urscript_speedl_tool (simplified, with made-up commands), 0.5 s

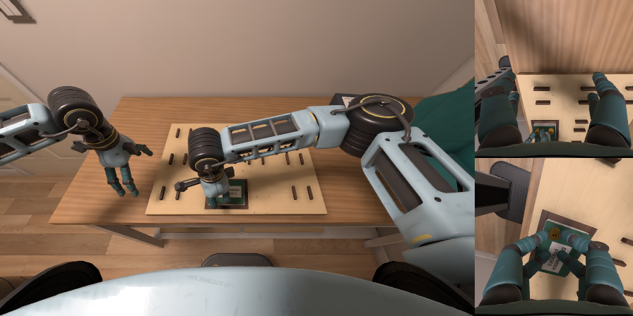R -57 483 194, 1 100 0, -34 0 94, 15, tips 18 -14 131, 19 17 131, -19 13 131, -19 -13 131. L -291 430 243, 0 100 0, 1 0 100, 112, tips 19 65 131, 19 -65 131, -19 -66 131, -19 65 131. Base. Head 0 56. Camera 540, 0 83 56, 100 0 0

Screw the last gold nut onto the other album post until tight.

right: speedl(in_tool([0.019, -0.032, 0.000, 0.00, 0.00, 2.07]), a=5)
right: rq_move(255)
right: set_thumb([0.000, 0.032, -0.015])
right: set_index([0.000, -0.047, -0.025])
right: set_middle([0.000, -0.044, -0.024])
right: set_ring([0.000, 0.043, -0.024])
left: speedl(in_tool([0.000, 0.000, 0.000, 0.00, 0.00, 0.00]), a=5)
left: rq_move(0)
left: set_thumb([0.000, 0.000, 0.000])
left: set_index([0.000, 0.000, 0.000])
left: set_middle([0.000, 0.000, 0.000])
left: set_ring([0.000, 0.000, 0.000])
set_base([0.000, 0.000, 0.000])
set_head([0.00, 0.00])
